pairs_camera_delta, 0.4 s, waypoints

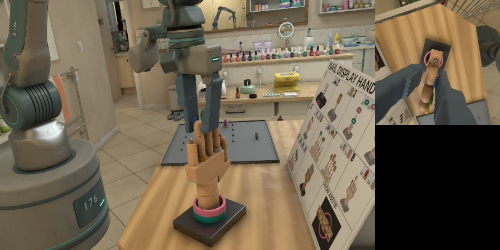R 13 0 576, 9 94 33, -74 -15 65, 25. Camera 1291, -10 -94 -33

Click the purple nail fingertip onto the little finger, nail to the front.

position x=-3 y=-41 z=-4 rotation rx=+0.1 ry=+0.5 rz=+0.2
